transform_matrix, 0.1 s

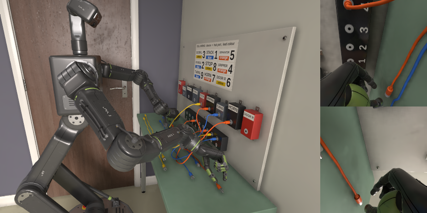R 542 -397 44, 5 -71 -70, 100 -3 9, 11, tips 15 28 124, 15 65 125, 6 43 75, -10 40 66, -22 39 59. L 546 214 44, 10 71 -70, -99 4 -10, 11, tips 15 -28 125, 15 -65 126, 7 -43 74, -10 -40 66, -21 -39 59. Base. Camera 176 -890 497, 23 93 -29, 97 -24 2
right matrix: 0.084 0.995 0.045 0.542 0.704 -0.027 -0.710 -0.397 -0.705 0.091 -0.703 0.044; gripper: 0.011; thumb: 0.015 0.028 0.124; index: 0.015 0.065 0.125; middle: 0.006 0.043 0.075; ring: -0.010 0.040 0.066; little: -0.022 0.039 0.059
left matrix: 0.038 -0.994 0.099 0.546 -0.701 0.045 0.712 0.214 -0.712 -0.096 -0.695 0.044; gripper: 0.011; thumb: 0.015 -0.028 0.125; index: 0.015 -0.065 0.126; middle: 0.007 -0.043 0.074; ring: -0.010 -0.040 0.066; little: -0.021 -0.039 0.059
base: 0.000 0.000 0.000

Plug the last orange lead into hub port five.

right matrix: 0.084 0.995 0.045 0.542 0.703 -0.027 -0.710 -0.397 -0.706 0.092 -0.703 0.044; index: 0.015 0.066 0.125; little: -0.021 0.039 0.059
left matrix: 0.036 -0.994 0.105 0.547 -0.703 0.050 0.710 0.215 -0.710 -0.099 -0.697 0.043; gripper: 0.010; middle: 0.007 -0.044 0.074
